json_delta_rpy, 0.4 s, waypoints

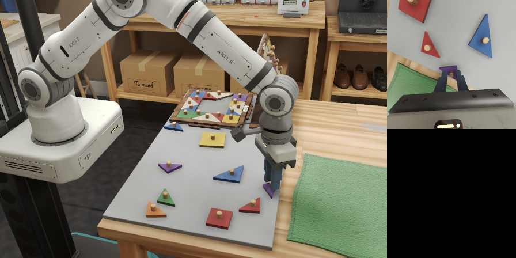R 691 -57 938, 0 0 -100, -56 83 0, 22. Base. Camera 752 -755 1504, -29 80 -52, 95 31 -5

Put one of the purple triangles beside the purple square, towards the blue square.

{"arm": {"position": {"x": -0.4, "y": 0.6, "z": -1.2}, "grip": 0.00}, "base": {"forward": 0.1, "left": 0.0, "turn_left": 0.0}}
